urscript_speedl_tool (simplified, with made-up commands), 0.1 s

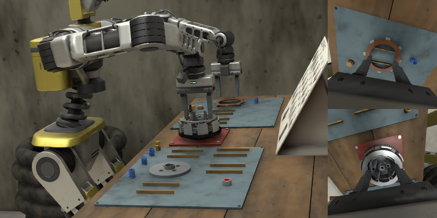R 67 399 1644, 0 100 0, -96 0 28, 64. L 204 424 2046, 0 100 0, 96 0 -28, 57. Base. Camera 471, -2 22 98, 99 10 0

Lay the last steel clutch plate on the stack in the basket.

right: speedl(in_tool([0.000, 0.000, 0.026, 0.00, 0.00, 0.00]), a=5)
right: rq_move(92)
left: speedl(in_tool([0.000, 0.000, 0.000, 0.00, 0.00, 0.00]), a=5)
left: rq_move(122)
set_base([0.000, 0.000, 0.00])
